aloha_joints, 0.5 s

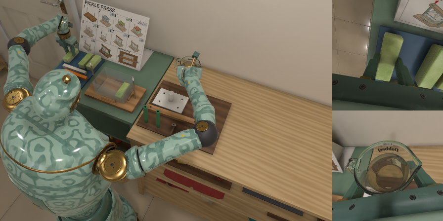R joints 120 43 -110 92 -115 39 26, 699 -176 204, 73 36 -58, 44 -90 0, 85. L joints 113 55 -121 54 -100 94 -24, 565 537 44, -1 1 -100, 16 -99 -1, 35. Torso joints 260. Base. Camera -149 -571 1123, 51 31 -81, 55 -84 2
[1.974, 0.959, -2.106, 0.936, -1.751, 1.636, -0.415, 0.31, 2.102, 0.755, -1.915, 1.605, -2.012, 0.687, 0.456, 0.77, 0.260, 0.000, 0.000, 0.000]

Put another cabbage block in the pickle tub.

[2.153, 0.982, -2.139, 1.061, -1.831, 1.787, -0.388, 0.22, 2.105, 0.759, -1.914, 1.610, -2.015, 0.687, 0.460, 0.68, 0.260, 0.000, 0.000, 0.000]
